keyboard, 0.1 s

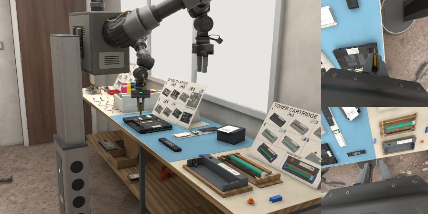R 195 216 1611, 0 100 0, 48 0 -88, 30. L -116 500 1976, 0 100 0, -100 0 -7, 14. Base. Camera 1457, 0 24 97, 100 0 0

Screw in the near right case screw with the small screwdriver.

L> a1 q12 x14
